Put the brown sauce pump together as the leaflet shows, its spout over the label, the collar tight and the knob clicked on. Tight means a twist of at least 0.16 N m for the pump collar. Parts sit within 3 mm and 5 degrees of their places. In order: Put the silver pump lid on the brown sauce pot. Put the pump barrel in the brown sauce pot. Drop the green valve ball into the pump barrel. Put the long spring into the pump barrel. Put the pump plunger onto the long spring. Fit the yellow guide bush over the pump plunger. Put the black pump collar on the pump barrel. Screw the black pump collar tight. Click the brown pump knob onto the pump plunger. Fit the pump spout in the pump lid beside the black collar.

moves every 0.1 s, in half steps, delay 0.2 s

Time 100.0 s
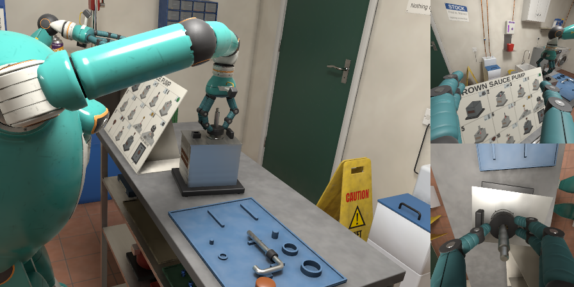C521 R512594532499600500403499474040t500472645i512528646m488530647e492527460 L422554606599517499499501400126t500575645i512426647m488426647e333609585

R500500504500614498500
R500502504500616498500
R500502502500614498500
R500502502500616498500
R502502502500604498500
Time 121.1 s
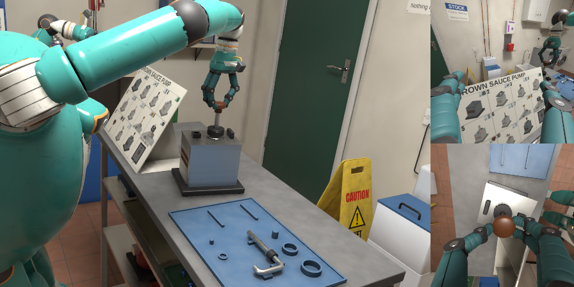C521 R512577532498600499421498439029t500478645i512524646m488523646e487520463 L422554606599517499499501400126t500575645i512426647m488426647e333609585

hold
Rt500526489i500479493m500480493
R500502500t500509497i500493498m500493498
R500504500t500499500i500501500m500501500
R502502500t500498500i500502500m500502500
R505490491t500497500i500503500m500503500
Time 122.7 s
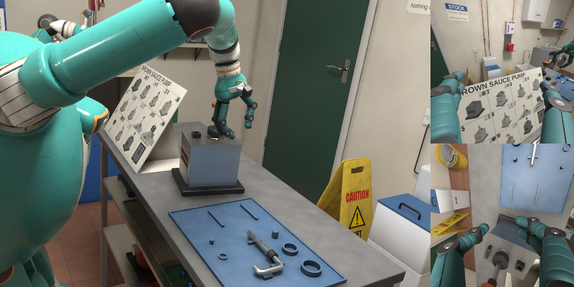C521 R526586495532594515423535447045t500468645i512531647m488531646e492512416 L421554606599516499499501400126t500575645i512426647m488426647e333609585

R537554403517504508500
R537554405514502518500e488544413
R540552407513500529500e488544429
R540554409512500535500
R540556409511500541500
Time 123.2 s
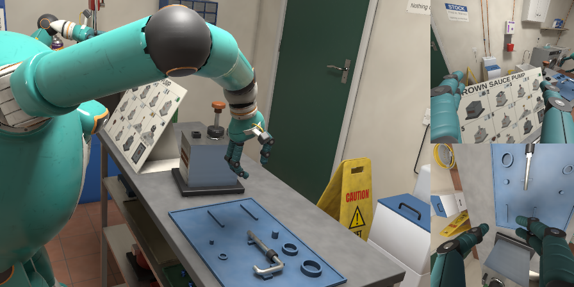C521 R536600469523593527417534455045t500468645i512531647m488531646e489523390 L421554606599517499499501400126t500575645i512426647m488426647e333609585

R540562409509498543500
R538564413507496541500
R534562426506496534500
R527560440505498526500
R516548464502500514500
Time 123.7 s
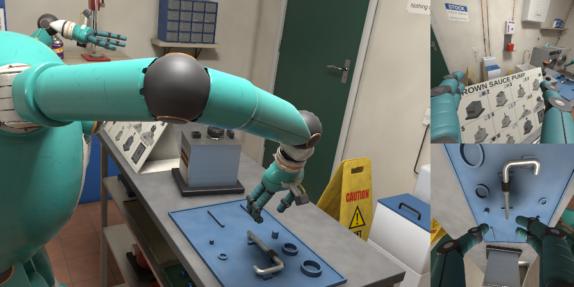C521 R545617445488593535411506455045t500468645i512531647m488531646e492538386 L422554606599517499499501400126t500575645i512426647m488426647e333609585

R506534485500500504500
R502518496
hold
hold
hold
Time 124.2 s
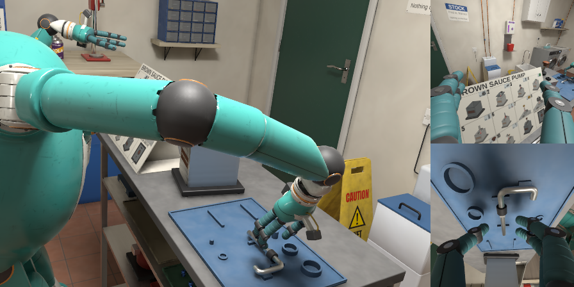C521 R547625440482591537411500455045t500468645i512531647m488531646e495544388 L421554606599517499499501400126t500575645i512426647m488426647e333609585

hold
R500514498500498500500t500504500i500495500m500495500
R502528496500496500500
R504538496500496500500t500504500i500495500
R504540498500496500500t500504500i500495500m500496500
R502532498t500504500i500495500m500496500
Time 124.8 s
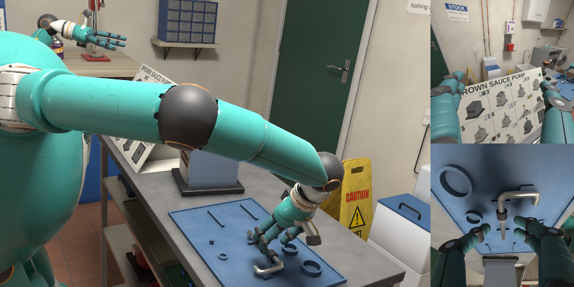C521 R547630439481591536412500453037t500472645i512526647m488526646e496547389 L422554606599517499499501400126t500575645i512426647m488426647e333609585

R500520498500498500500t500504500i500495500m500496500
R502508500t500504500i500495500m500496500
R500504500t500504500i500495500m500496500
Rt500504500i500495500m500496500
Rt500504500i500495500m500496500
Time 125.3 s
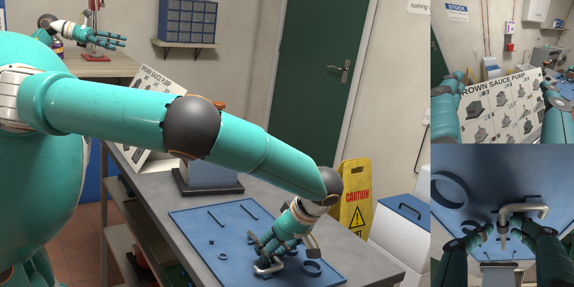C521 R548635439481591536413500452025t500478645i512519647m488521646e497550390 L421554606599517499499501400126t500575645i512426647m488426647e333609585

Rt500504501i500494500m500496501
Rt500504500m500496500
Rt500499500i500498499m500495500
R502500502t500502499i500497498m500498499
Rt500512496i500490496m500492497
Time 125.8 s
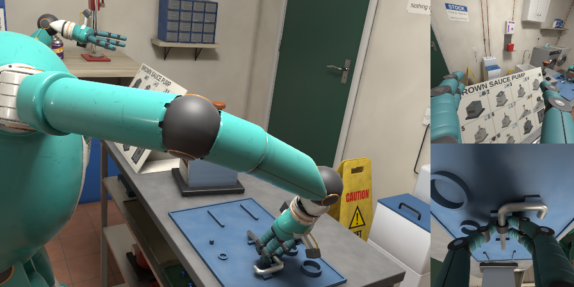C521 R547634439480591536412500452018t500482646i512517648m488516647e497550390 L421554606599517499499501400126t500575645i512426647m488426647e333609585

R500498500t500522491i500484494m500486494
R500496500t500521490i500484494m500485494
R500496500t500518492m500486495
R500494500
R498480502e498482502
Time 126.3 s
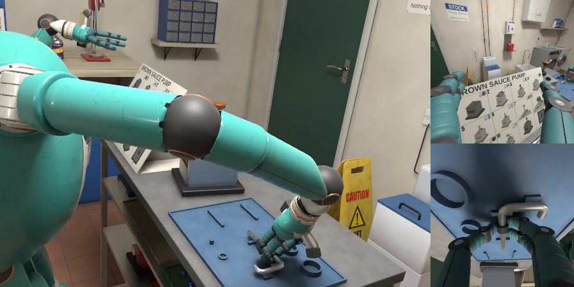C521 R548634439481591536412500452014t500484645i512516646m488515646e497550390 L421554606599517499499501400126t500575645i512426647m488426647e333609585

R495462507m500486494
R481444530493498493500
R464438556486494487500
R456430575482490480500t500519492i500483494m500485494
R453432578477488474500
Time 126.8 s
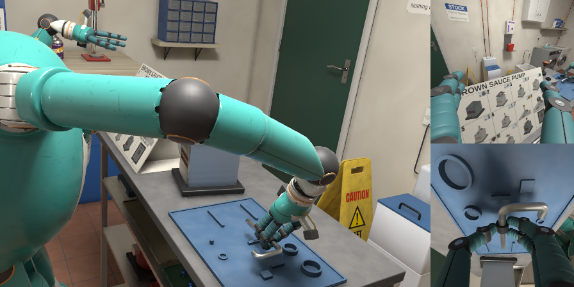C521 R544623445485594531414502450014t500484645i512516646m488515646e495540390 L422554605599517499499501400126t500575645i512426647m488426647e333609585

R451432580472486469500t500521490i500481493m500484493
R449432584470484465500t500524488i500480491m500482492
R449434584468484463500t500525487i500479491m500481492e499426577
R449438582466484464500e497428597
R449438582465484462500e491430612
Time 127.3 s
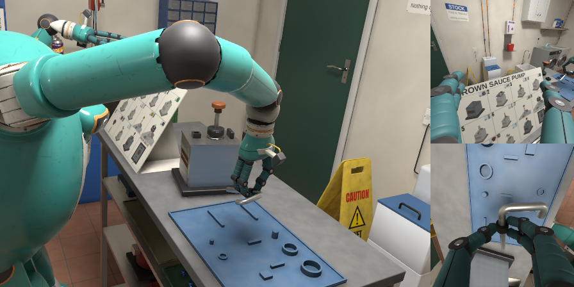C521 R531605467511599505423512437014t500484645i512516647m488514646e493521401 L422554606599517499499501400126t500575645i512426647m488426647e333609585

R449438582465484460500e480434623
R449444580465484462500t500522489i500481492m500483493e471444632
R449440582467482461500t500518491i500484493m500486494
R449446582465484462500t500517492i500485494m500487495
R449444584465484462500
